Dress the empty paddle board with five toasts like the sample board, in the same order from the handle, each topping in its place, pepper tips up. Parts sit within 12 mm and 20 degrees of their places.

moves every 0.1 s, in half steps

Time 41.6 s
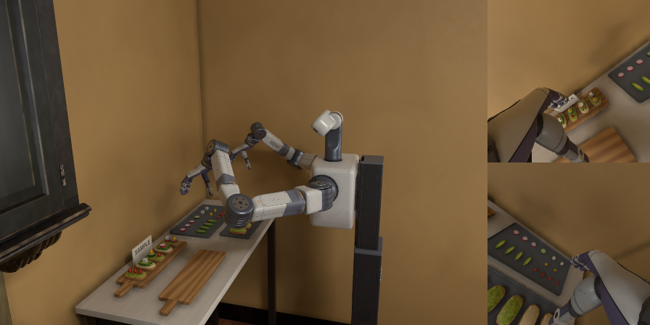C515 R492647786500600500406500534096t515488623i521606624m504606625r487607622l472604602e573646814 L448644675500600500594500466096t515512623i521394624m504394625r487393622l472396602e490637597

hold
Lm500502500
Li498500500m500519499r500511501l500502501
Li496500500m500544485r500542494l502524507
Li495500500m501554462r502563467l506554496
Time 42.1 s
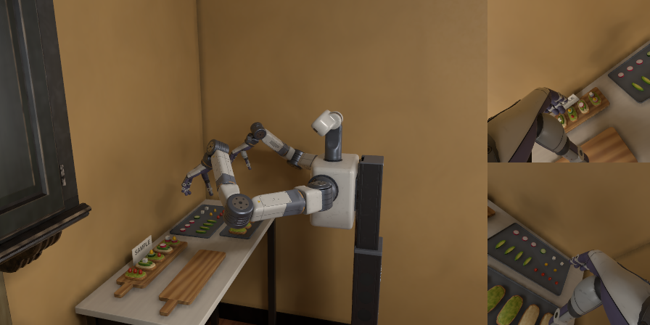C515 R492647786500600500406500534096t515488623i521606624m504606625r487607622l472604602e573646814 L448644675500600500594500466085t515512623i518395624m504429617r487424619l473412608e490637597

Lm502540457r503549448l507560468
Li498500500m502516470r502522458l505537455
Lm501504488l501510466
Lm500501494l500500486
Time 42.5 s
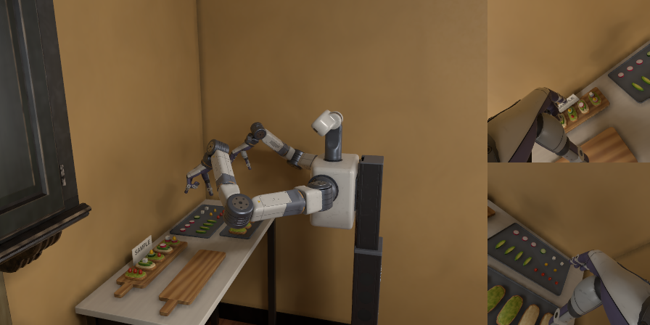C515 R492647786500600500406500534096t515488623i521606624m504606625r487607622l472604602e573646814 L448644675500600500594500466072t515512623i515395624m506456578r490461571l478462564e490637597

Lm500500495r500500498l500498495
R496484499501498504500 L501504496500498500500r500500498l501500498
R491458498502496510500 L502512491500496500500m500500499r500500498l501500498
R484424493503494516500 L505522483500492500500r500500498l500500498
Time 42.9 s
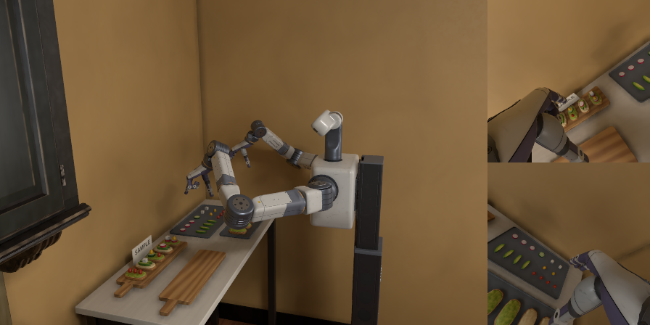C515 R491642786496600501405496532096t515488623i521606624m504606625r487607622l472604602e572645814 L448645674500600500595500468072t515512623i515394624m506456574r490461569l479461561e491637596

R478392490503490524500 L506528478500488500500
R477372488503488526500 L509534474500486500500
R483368485503488526500 L510538469500484500500r500499499
R488366484501486526500 L511544467500482500500
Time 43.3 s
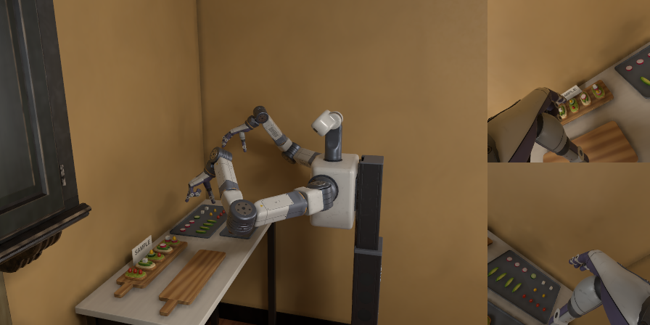C515 R486617783479598502405479524096t515488623i521606624m504606625r487607622l472604602e566636811 L450652668500600500597500478072t515512623i515394624m506456575r490460567l478461559e493640591

R492366483501484526500 L511548463500480500500r500499499
R498368482501484524500e480436482 L513550463500480500500
R502366481501484522500 L513550463500480500500
R508368480500484518500 L513548463500480500500
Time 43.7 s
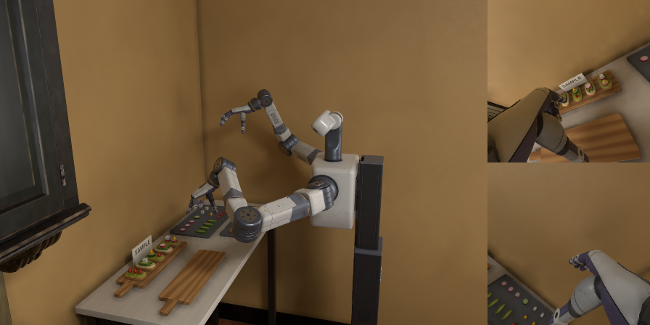C515 R485590780463593499408464514096t515488623i521606624m504606625r487607622l472604602e561624807 L452662661499600500600501491072t515512623i515394624m506456575r490460566l478461559e497644584

R512366477500482518500 L512548461500480498500
R519368475497482517500 L510550461500480498500
R525370474497482517500 L511550463500480500500
R533370473499484516500 L513550463500480500500
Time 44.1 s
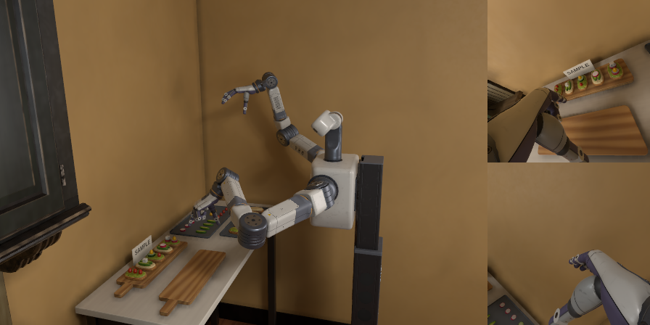C515 R488563775454588493411454503096t515488623i521606624m504606625r487607622l472604602e558609800 L454672653500600500600500505072t515512623i515394624m506456575r490460566l478461559e502647578

R541374471499484516500 L514548462500480500500
R551376469499486516500 L512548461500480500500e525506474
R557380468499488515500 L513550463500480500500e524504477
R562386466499490515500 L511548463500480500500e522502479
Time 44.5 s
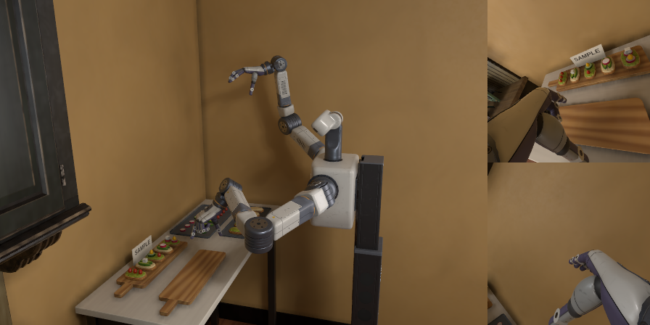C515 R498538768446583487417445495096t515488623i521606624m504606625r487607622l472604602e560593792 L457682646500600501598500519072t515512623i515394624m506456575r490460566l478461559e507649573

R570390465499492515500 L513550463500480500500
R578394461501492516500 L511546463500480500500
R583400458501494516500 L513546465498482500500
R591408456501494514500 L511542467498482500500
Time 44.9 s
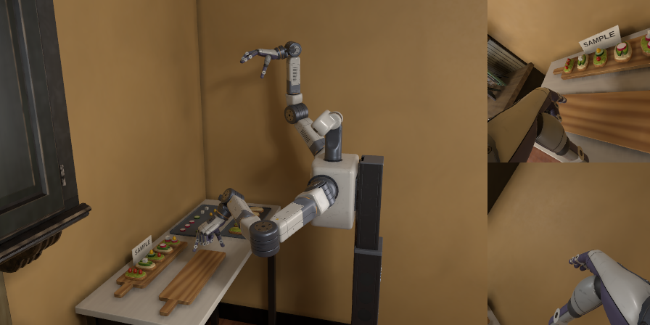C515 R514517760438577485423437490096t515488623i521606624m504606625r487607622l472604602e567578783 L459691638500600500595500532072t515512623i515394624m506456575r490460566l478461559e512650568

R596414453502496512500 L508536472500484500500
R587428457502496512500 L507530476500486498500
R570448463502498510500 L506526480500490500500
R542470477 L503518487500494500500
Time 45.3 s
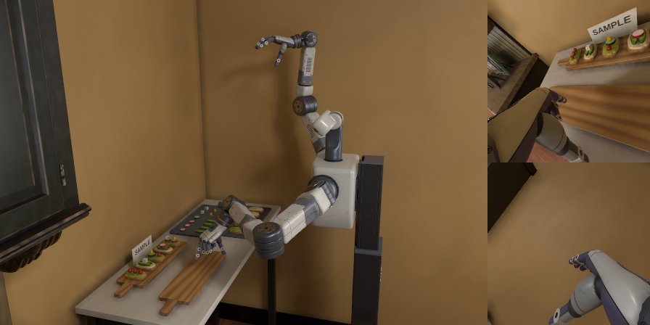C515 R530504752433573484428431488096t515488623i521606624m504606625r487607622l472604602e576567775 L461697634500600500591500540072t515512623i515394624m506456575r490460566l478461559e514651566

R517488492500500502500
L500502500
hold
L500500500
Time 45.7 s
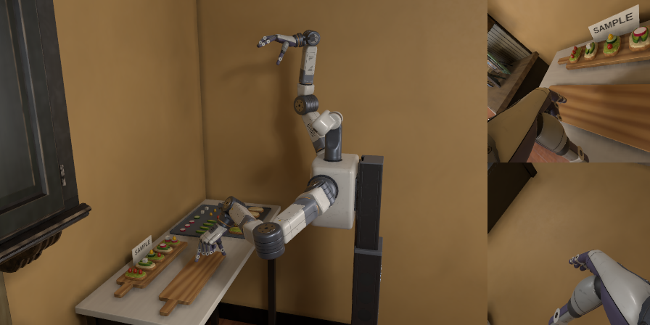C515 R531503751433573484429431487096t515488623i521606624m504606625r487607622l472604602e578566774 L461698633500600500591500541072t515512623i515394624m506456575r490460566l478461559e515651566

B500500499
B499500493
B497500483
R500500502 B495500471
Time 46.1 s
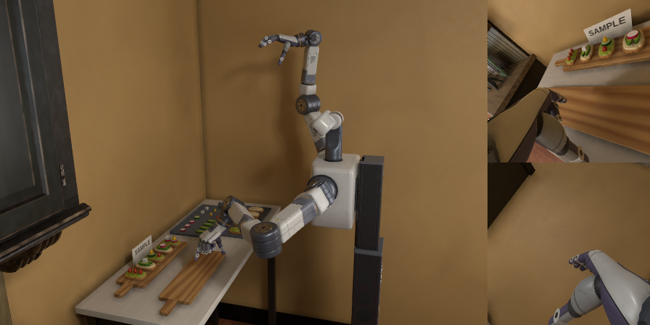C515 R533503752433573486428431489096t515488623i521606624m504606625r487607622l472604602e581566774 L460698636500600500592500539072t515512623i515394624m506456575r490460566l478461559e513651568

B493500460
B491499450
B489499442
B488499434
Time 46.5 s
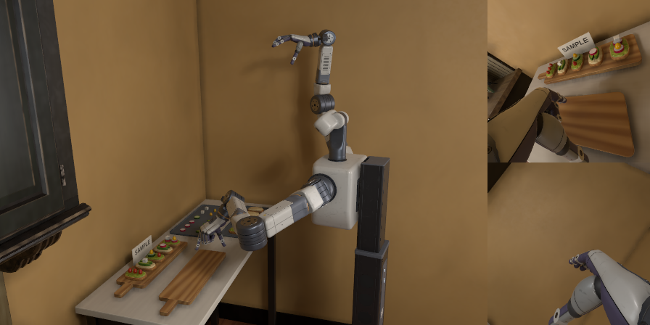C515 R551503763431573498427431502096t515488623i521606624m504606625r487607622l472604602e598566775 L459698660500600500597500522072t515512623i515394624m506456575r490460566l478461559e501651581

B488497428
B487497425
B486496424
B487495424
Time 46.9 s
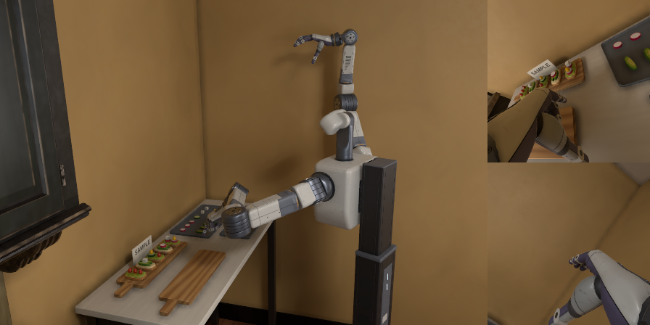C515 R578503772432572514430431518096t515488623i521606624m504606625r487607622l472604602e627566773 L466698693500600500600500499072t515512623i515394624m506456575r490460566l478461559e488651606

B488495426
B489494429
B490494433
B491494441
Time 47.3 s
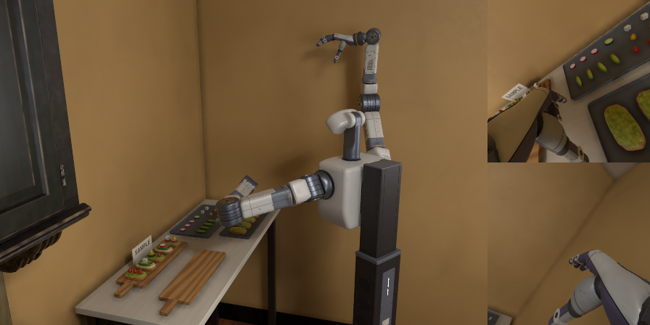C515 R605503775437572528435431533096t515488623i521606624m504606625r487607622l472604602e654566766 L479698723500600500598500478072t515512623i515394624m506456575r490460566l478461559e482651633

B493495449
B494496458
B496496469
B498497481
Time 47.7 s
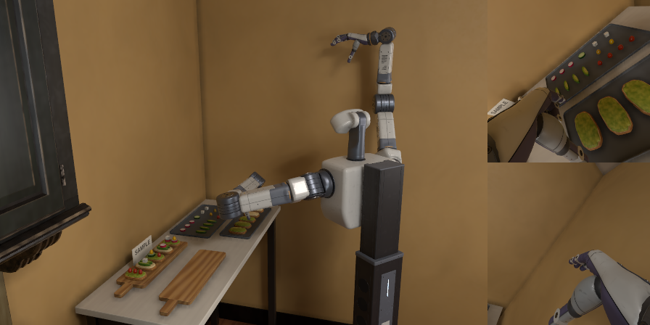C515 R621503775441572535440431540096t515488623i521606624m504606625r487607622l472604602e669566759 L488698738500600500594500467072t515512623i515394624m506456575r490460566l478461559e481651651

B499500492
hold
hold
hold
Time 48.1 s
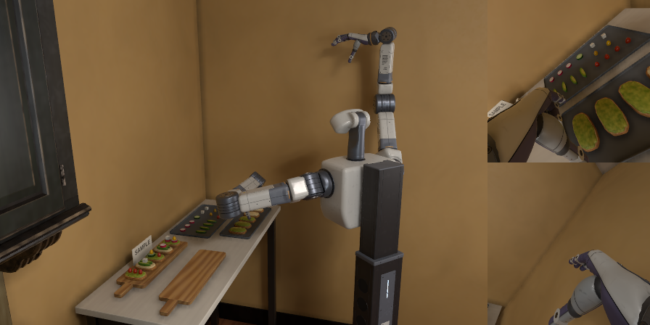C515 R621503775441573535440431541096t515488623i521606624m504606625r487607622l472604602e670566758 L488698739500600500594500466072t515512623i515394624m506456575r490460566l478461559e481651652

hold
hold
hold
hold
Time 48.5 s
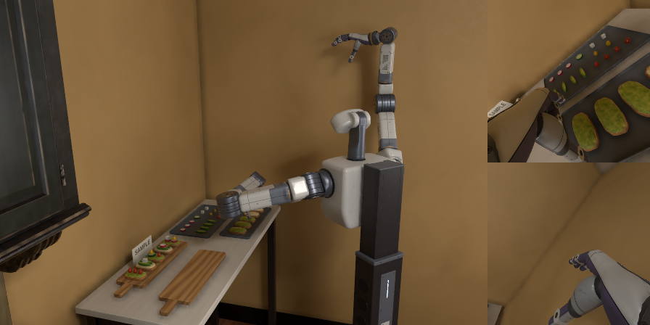C515 R621503775441572535440431541096t515488623i521606624m504606625r487607622l472604602e670566758 L489698739500600500594500466072t515512623i515394624m506456575r490460566l478461559e481651652

hold
hold
hold
hold
Le498488500
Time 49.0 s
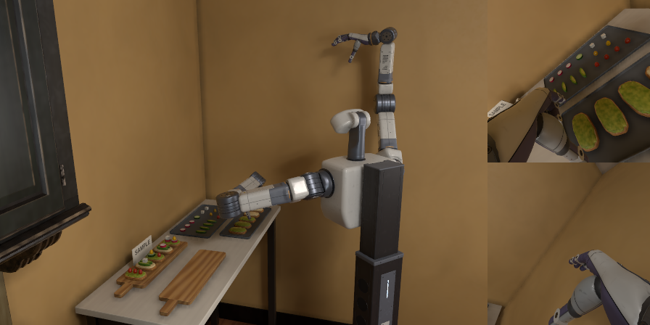C515 R621503775441572535440431541096t515488623i521606624m504606625r487607622l472604602e670566758 L489698739500600500594500466072t515512623i515394624m506456575r490460566l478461559e481651652

Le496476501
Le497472505
Le497472505
Le497472503
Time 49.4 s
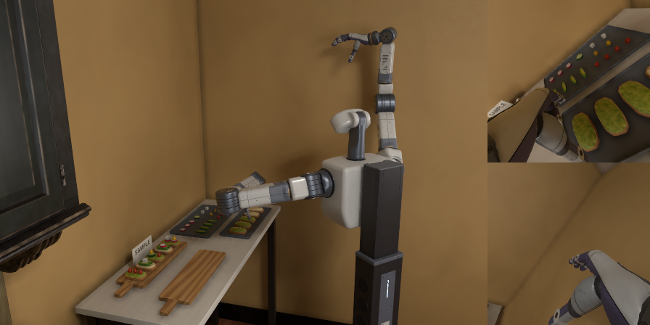C515 R621503775441572535440431541096t515488623i521606624m504606625r487607622l472604602e670566759 L489698739500600500594500466072t515512623i515394624m506456575r490460566l478461559e480646653

Le497470503
Le496468501
Le497468505
Le499474506
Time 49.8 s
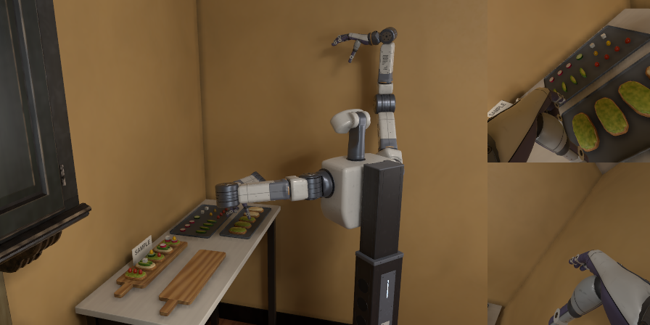C515 R621503775441572535440431541096t515488623i521606624m504606625r487607622l472604602e670566758 L489698739500600500594500466072t515512623i515394624m506456575r490460566l478461559e479640653

Le499476504
Re500500502
Le498494502
hold
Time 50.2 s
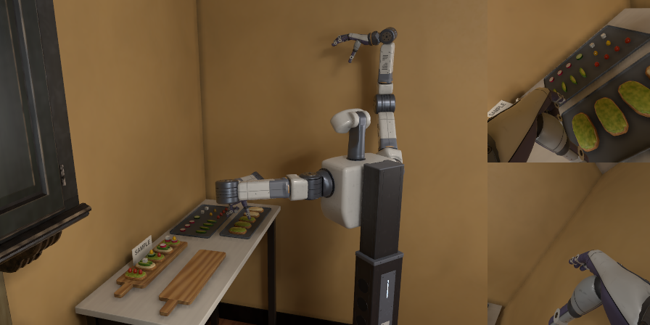C515 R621503775441573535440431541096t515488623i521606624m504606625r487607622l472604602e670566759 L489698739500600500594500466072t515512623i515394624m506456575r490460566l478461559e479637654

hold
hold
hold
L497514497
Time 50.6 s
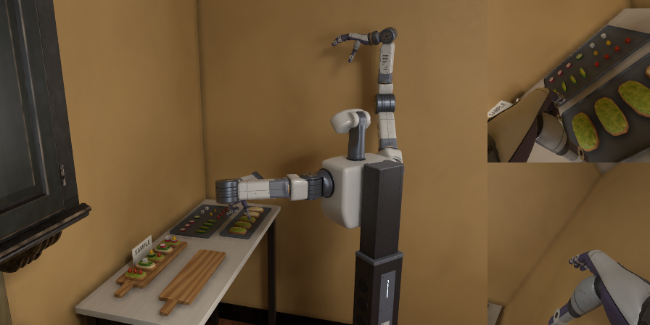C515 R621503775441572535440431541096t515488623i521606624m504606625r487607622l472604602e670566759 L489698739500600500594500466072t515512623i515394624m506456575r490460566l478461559e479637654

L496532493500498500500
L496548491
L496554491500498500500
L497558495
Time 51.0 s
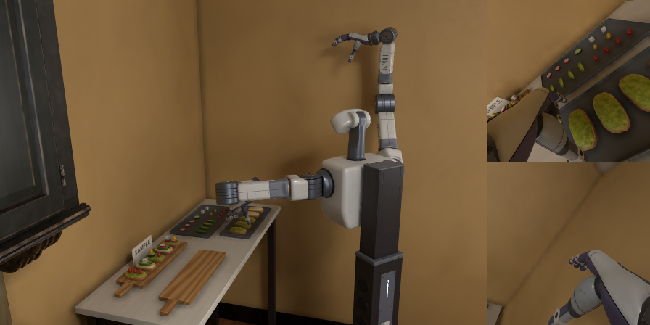C515 R621503775441572535440431541096t515488623i521606624m504606625r487607622l472604602e670566759 L488706737500600500594500467072t515512623i515394624m506456575r490460566l478461559e479639654

L498554498
L500544500
L500530500t500495501i500505501e501504512
L500516498t500488502i500511502
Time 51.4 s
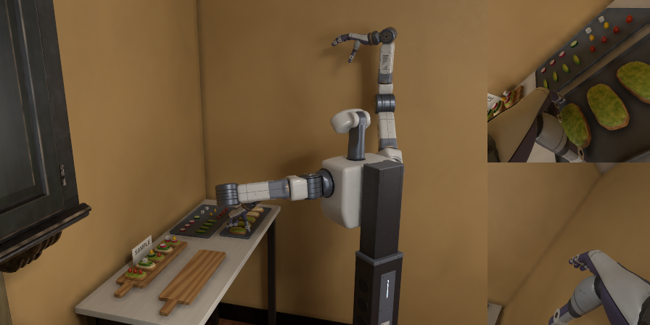C515 R621503775441573535440431541096t515488623i521606624m504606625r487607622l472604602e670566759 L488715737500600500594500467069t515511623i515396624m506456575r490460566l478461559e479641656

Lt500486501i500513501
Lt500496501i500504501m500500499r500500499
Lt500498501i500503501m500500497r500500498l500500498
Lt500497501i500505501r500500497
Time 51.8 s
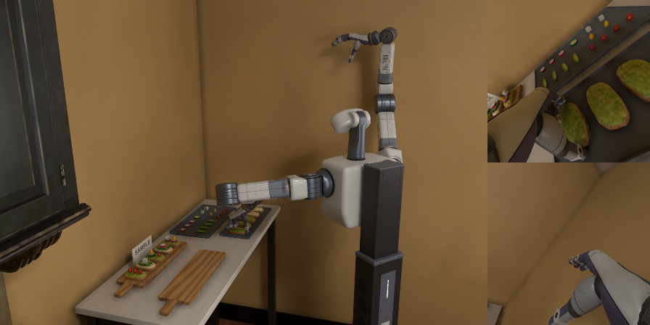C515 R621503775441572535440431541096t515488623i521606624m504606625r487607622l472604602e670566759 L488716737500600500594500467059t515504625i515403626m506456573r490460565l478461559e479641656

Lt500495500m500500497r500500497l501499498
Lm500500498l501499498
hold
L500492500
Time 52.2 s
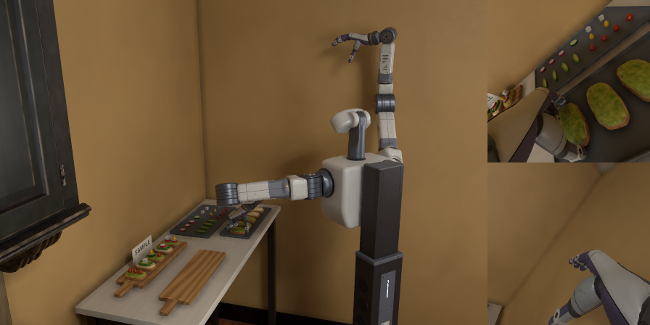C515 R621503775441572535440431541096t515488623i521606624m504606625r487607622l472604602e670566759 L488716737500600500594500467057t515503624i515404626m506456570r490460563l479460556e479641656

L500484500m500500499r500499499
L500470500
L500456498
L496432489
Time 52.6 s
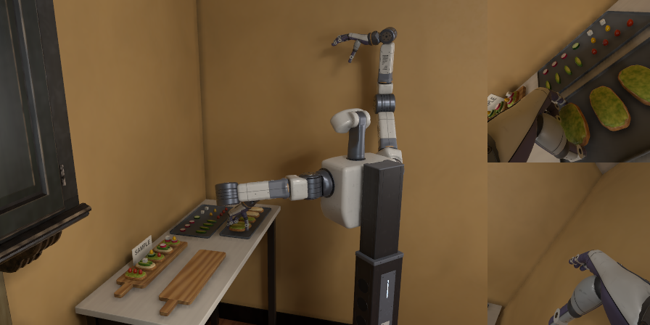C515 R621503775441572535440431541096t515488623i521606624m504606625r487607622l472604602e670566759 L488710737500600500594500467056t515502624i515405626m506456569r490459562l479460556e479640654

L490416473
L474424436
L461448402
L452474377500498500500
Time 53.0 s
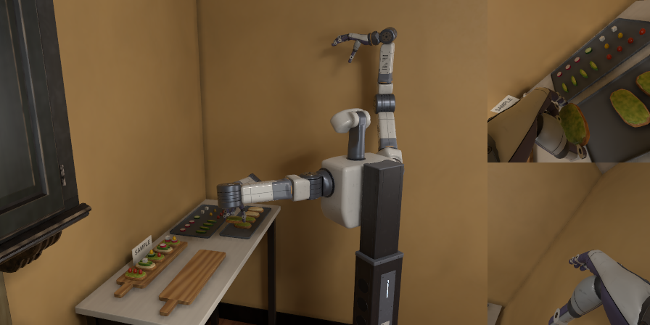C515 R621503775441573535440431541096t515488623i521606624m504606625r487607622l472604602e670566759 L483696725500600500594500467056t515502624i515405626m506456569r490459562l479460556e483637637

L450490370e570508346
L449500368e587514351
L450500370e598516363
L450500372e605510380
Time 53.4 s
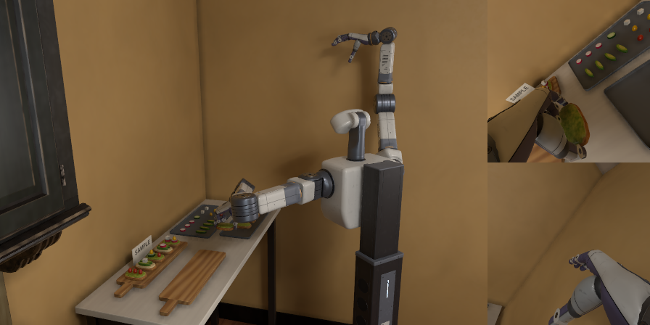C515 R621503775441572535440431540096t515488623i521606624m504606625r487607622l472604602e670566758 L473695699500600500595500468056t515502624i515405626m506456569r490459562l479460556e499639607

L448502370e609504395
L447500368e608502414
L449500368
L449500368
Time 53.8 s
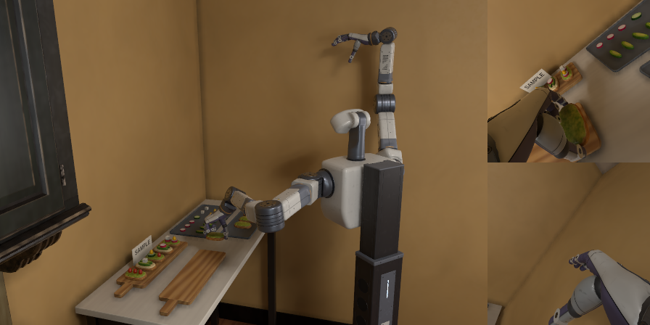C515 R621503775441572535440431541096t515488623i521606624m504606625r487607622l472604602e670566758 L462695673500600500595500468056t515502624i515405626m506456569r490459562l479460556e520639589

L447500368e585488455
L448500370e569492469
L448500372498498500500e556492476
L447500368e545494482
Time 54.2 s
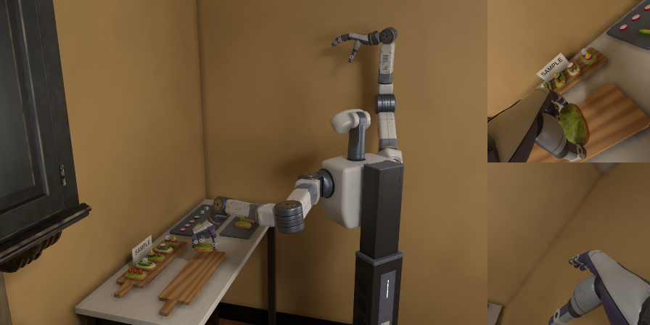C515 R621503775441572535440431541096t515488623i521606624m504606625r487607622l472604602e670566758 L452695647500600500595500468055t515502624i515406626m506456569r490459562l479460556e535637582

L450500370
L450502370
L450508372e508516498
L451518373
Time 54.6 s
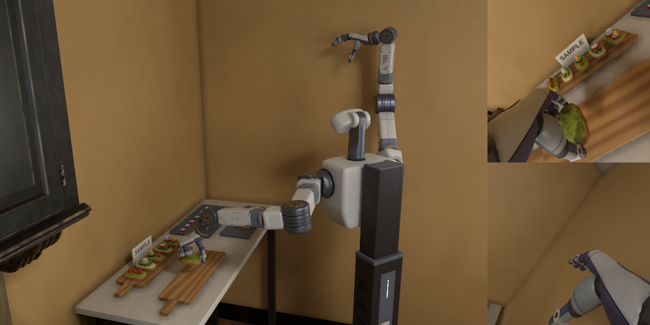C515 R621503775441572535440431541096t515488623i521606624m504606625r487607622l472604602e670566759 L442696621500600500595500469055t515502624i515406626m506456569r490459562l479460556e539638580

L452530381
L460536400
L469532423
L483520457
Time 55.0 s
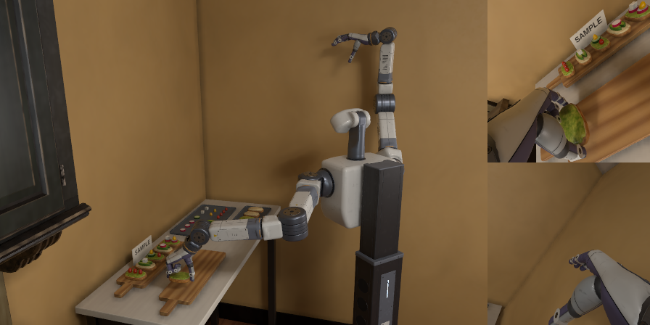C515 R621503775441573535440431541096t515488623i521606624m504606625r487607622l472604602e670566759 L434702600500600500595500469055t515501624i515406626m506456569r490459562l479460556e536644582

L495508485
hold
hold
hold
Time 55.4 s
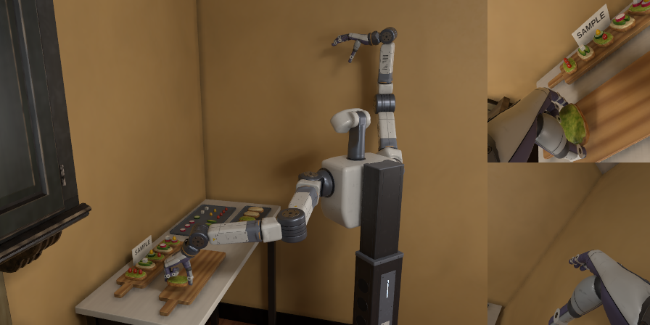C515 R621503775441572535440431541096t515488623i521606624m504606625r487607622l472604602e670566759 L433703598500600500595500469055t515501624i515406626m506456569r490459562l479460556e536645582

L500514498500498500500
L499528496
L500534498
L500532500
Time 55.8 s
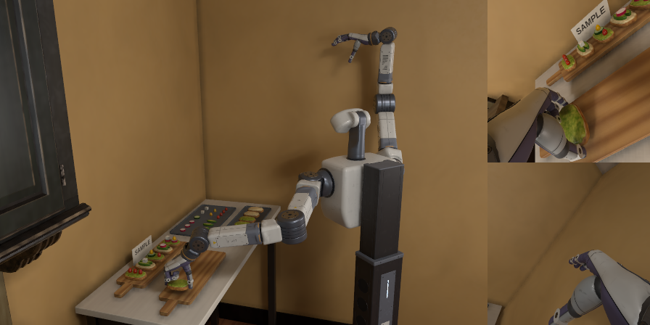C515 R621503775441572535440431541096t515488623i521606624m504606625r487607622l472604602e670566759 L433707597500600500595500470055t515501624i515406626m506456569r490459562l479460556e536647582

L502526500
L500518500
L500510500502500500500t500499500i500501500
Lt500501500i500499500
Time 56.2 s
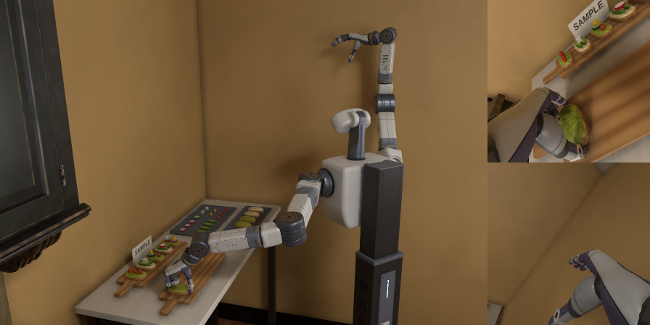C515 R621503775441572535440431541096t515488623i521606624m504606625r487607622l472604602e670566759 L433711598500600500595500469055t515501624i515406626m506456569r490459562l479460556e535649583

Lt500504500i500496500
L500500500t500505500i500495500
Lt500506499i500494499m500500502r500500502l500500502
Lm500500503
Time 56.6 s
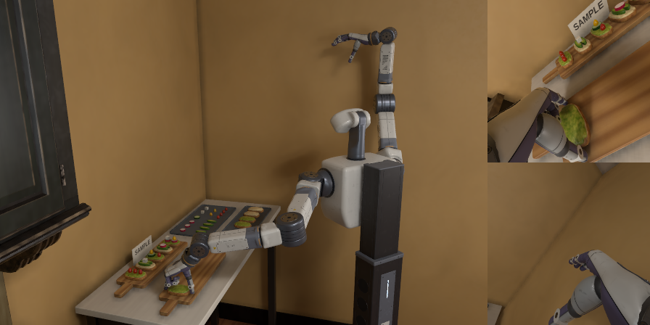C515 R621503775441572535440431541096t515488623i521606624m504606625r487607622l472604602e670566759 L433712598500600501595500469064t515507624i515400625m506456570r490459562l479460556e535649583

Lt500502500m500500504r500500502
Lr500500502l500500501
hold
Lm500500501l500501501
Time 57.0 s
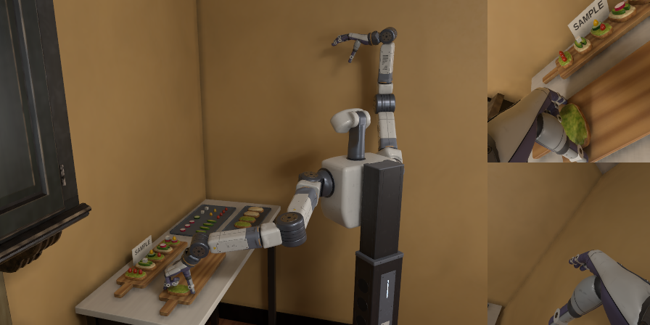C515 R621503775441572535440431541096t515488623i521606624m504606625r487607622l472604602e670566759 L433712598500600501595500469067t515509624i515398625m506457574r490459565l478460559e535649583

hold
L500498500
L500492500l501500501
L500484500
L500470500
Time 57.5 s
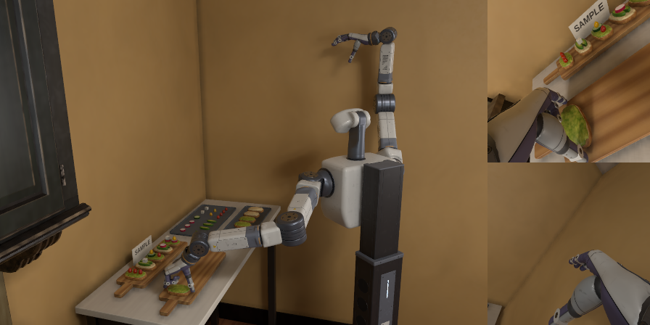C515 R621503775441572535440431541096t515488623i521606624m504606625r487607622l472604602e670566759 L433709598500600500595500469067t515509624i515398625m506457574r490459566l479461560e535648583

L502456502r500501501
L508440519
L517432541
L529444578
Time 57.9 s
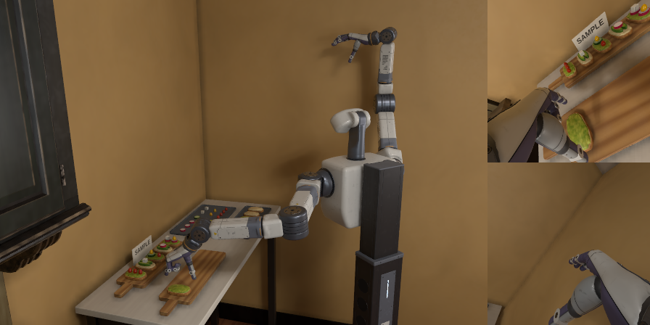C515 R621503775441572536440431541096t515488623i521606624m504606625r487607622l472604602e670566759 L435698603500600500595500470067t515509624i515398625m506457574r490460567l479461560e537642581

L542466610e517466492
L547488627500502500500e509474496
L548496631e500482498
L548500631
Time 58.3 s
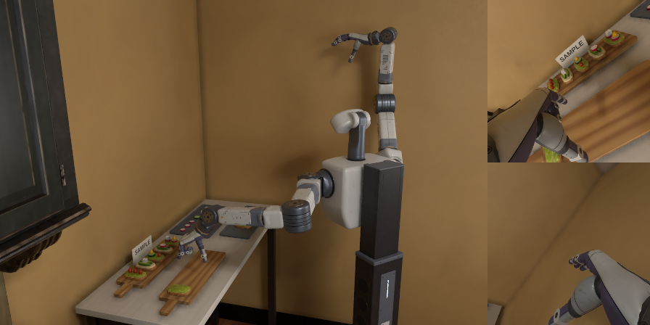C515 R621503775441572536440431541096t515488623i521606624m504606625r487607622l472604602e670566758 L444695628500600500595500469067t515509624i515398625m506457574r490460567l479461560e539636580

L548500631
L550502630e466500511
L548500629e454510516
L548500631502502500500e439512523
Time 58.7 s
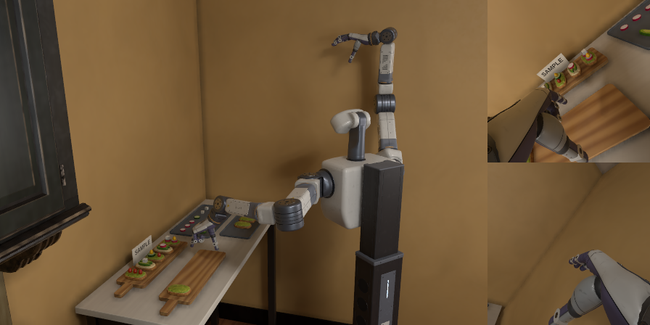C515 R621503775441572535440431541096t515488623i521606624m504606625r487607622l472604602e670566758 L454695654500600500595500468067t515509624i515398625m506457574r490460567l479461560e533636583

L548500631e429510533
L548500629e419510544
L548500629e408510556
L548500629e400508570
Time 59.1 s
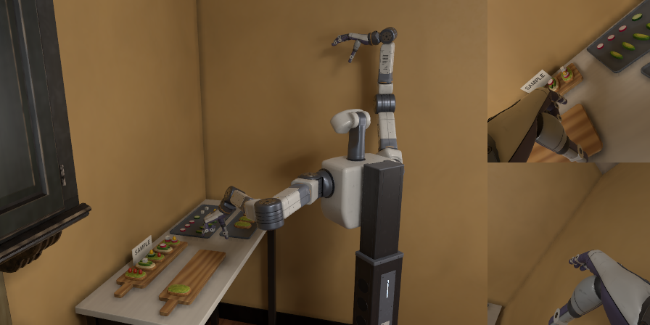C515 R621503775441572535440431541096t515488623i521606624m504606625r487607622l472604602e670566758 L464695680500600500595500468067t515509624i515398625m506457574r490460567l479461560e517638591

L550500630500502500500e394504588
L550500630e394500600
L550500630
L548500631
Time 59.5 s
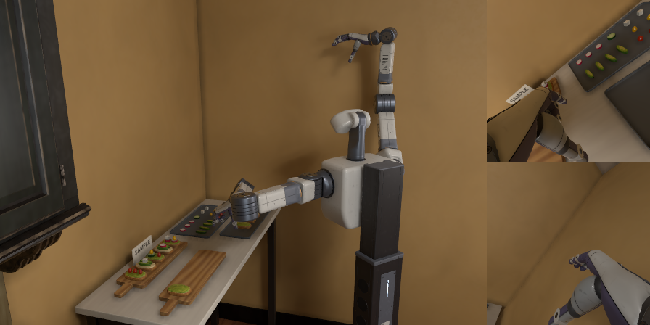C515 R621503775441572535440431541096t515488623i521606624m504606625r487607622l472604602e670566758 L473695703499600500594501467067t515509624i515398625m506457574r490460567l479461560e496638611

L548500629
L550500628500502498500
L551500632
L550498630500502500500e460494660
